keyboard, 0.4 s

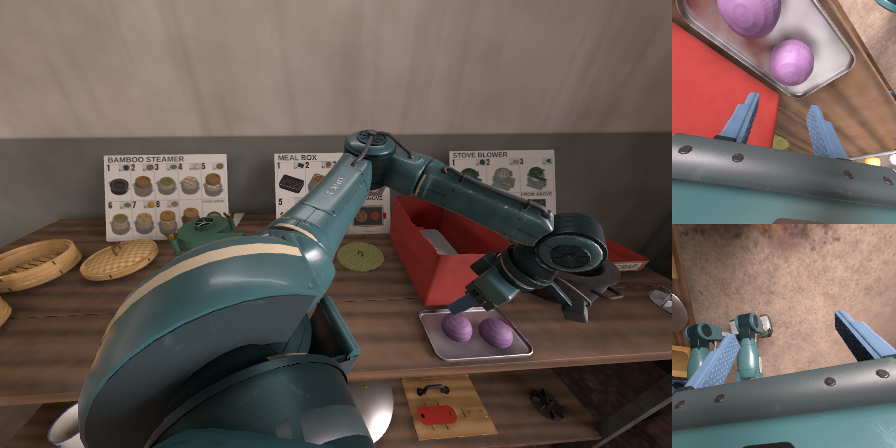R 458 276 -302, 0 100 0, 42 0 -91, 110. L 258 358 312, -23 92 33, -83 0 -56, 55. Base. Head 65 30. Camera 451, 0 50 87, 100 0 0

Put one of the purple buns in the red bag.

L> f27 s3 q8 z16
